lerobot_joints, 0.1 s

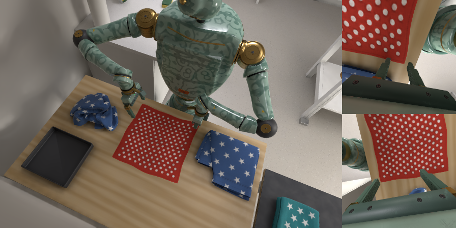R joints 74 61 -82 135 104 -88 5, 338 -177 163, 2 27 -96, 100 4 3, 110. L joints 63 38 -104 135 81 -105 45, 237 127 43, -1 0 -100, -100 0 1, 46. Torso joints 358. Base. Camera 827 155 1090, -48 -15 -86, -38 92 5
{"right_j1.pos": 73.9, "right_j2.pos": 61.0, "right_j3.pos": -82.2, "right_j4.pos": 134.5, "right_j5.pos": 103.8, "right_j6.pos": -87.9, "right_j7.pos": 5.4, "right_grip.pos": 100, "left_j1.pos": 63.3, "left_j2.pos": 37.8, "left_j3.pos": -103.6, "left_j4.pos": 135.1, "left_j5.pos": 81.2, "left_j6.pos": -104.5, "left_j7.pos": 44.6, "left_grip.pos": 42, "t1.pos": 357.9, "forward.pos": 0.0, "left.pos": 0.0, "turn_left.pos": 0.0}

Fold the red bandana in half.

{"right_j1.pos": 78.1, "right_j2.pos": 61.0, "right_j3.pos": -84.9, "right_j4.pos": 134.7, "right_j5.pos": 107.8, "right_j6.pos": -96.4, "right_j7.pos": 11.4, "right_grip.pos": 100, "left_j1.pos": 63.3, "left_j2.pos": 37.8, "left_j3.pos": -103.6, "left_j4.pos": 135.1, "left_j5.pos": 81.2, "left_j6.pos": -104.6, "left_j7.pos": 44.6, "left_grip.pos": 42, "t1.pos": 357.9, "forward.pos": -0.1, "left.pos": 0.1, "turn_left.pos": 0.0}
